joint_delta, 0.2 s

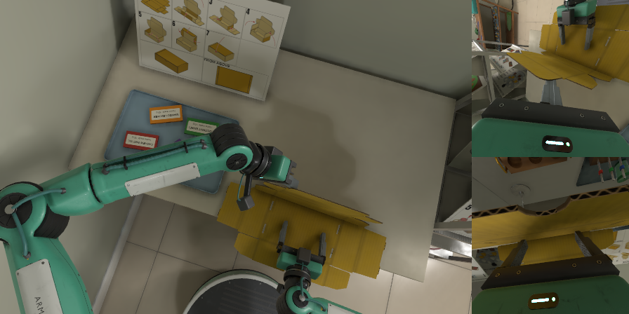R joints 34 22 -84 114 -23 -89 84, 500 -11 837, 86 0 -51, 0 100 0, 100. L joints 85 46 -90 102 117 -53 44, 585 84 1049, -1 -71 -71, -1 71 -71, 0. Torso joints 682. Base. Camera 443 180 1798, 21 6 -98, 30 -95 1

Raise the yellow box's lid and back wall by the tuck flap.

R498500501492513504500500 L500542487596472528553501 B500500500
